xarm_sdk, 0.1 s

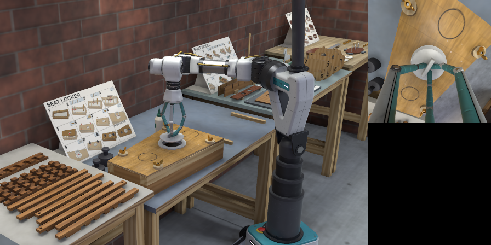R 519 -154 149, 1 2 -100, -48 88 1, 11, tips 0 -15 200, 7 6 200, -10 6 199. Base. Camera 1268 1604 971, -38 -84 -37, -91 41 1
arm.set_servo_cartesian([518.8, -154.5, 148.7, 179.5, 1.1, -151.2])
arm.set_gripper_position(54)
arm.move_thumb(0.0, -15.3, 199.5)
arm.move_index(6.8, 5.7, 199.7)
arm.move_middle(-10.2, 6.0, 199.1)
base.move(0.0, 0.0, 0.0)

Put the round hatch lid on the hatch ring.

arm.set_servo_cartesian([518.2, -152.4, 145.4, 179.5, 1.8, -150.7])
arm.set_gripper_position(0)
arm.move_thumb(0.0, -9.9, 198.1)
arm.move_index(3.6, -0.9, 197.8)
arm.move_middle(-8.9, 3.9, 198.3)
base.move(0.1, 0.1, 0.0)
